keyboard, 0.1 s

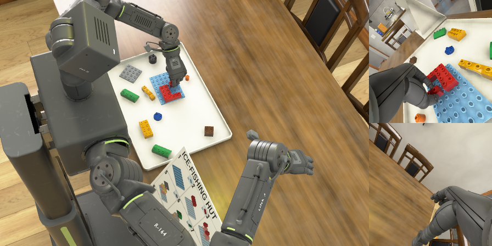R 301 1181 523, 0 100 0, 93 0 36, 81, tips 13 -10 103, 18 89 104, 3 90 105, -11 90 102, -24 88 86. L 11 1578 1041, 0 100 -1, -38 1 93, 5, tips 13 -26 104, 14 -49 105, 5 -38 53, -8 -35 47, -19 -35 42. Base. Camera 2377, 3 88 48, 100 -3 0

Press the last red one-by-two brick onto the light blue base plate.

L> x5
